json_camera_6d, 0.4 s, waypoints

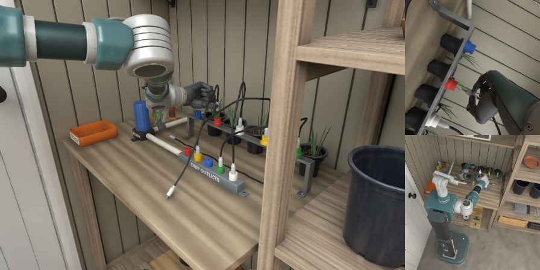R 59 -100 983, 97 25 1, 10 -42 90, 0, tips 18 38 106, 18 57 108, 7 45 63, -10 43 56, -22 42 51. Base. Camera 480, -2 -91 -41
{"arm": {"position": [0.059, -0.100, 0.983], "rotation": [-0.227, 0.872, 0.433, 0.097, -0.423, 0.901], "gripper": 0.000, "thumb": [0.018, 0.038, 0.106], "index": [0.018, 0.057, 0.108], "middle": [0.007, 0.045, 0.063], "ring": [-0.010, 0.043, 0.056], "little": [-0.022, 0.042, 0.051]}, "base": [0.000, 0.000, 0.000]}

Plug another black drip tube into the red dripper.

{"arm": {"position": [0.058, -0.088, 0.986], "rotation": [-0.216, 0.875, 0.434, 0.098, -0.423, 0.901], "gripper": 0.000, "thumb": [0.022, 0.065, 0.085], "index": [0.026, 0.027, 0.080], "middle": [0.007, 0.045, 0.064], "ring": [-0.010, 0.043, 0.056], "little": [-0.022, 0.042, 0.051]}, "base": [0.000, 0.000, 0.000]}
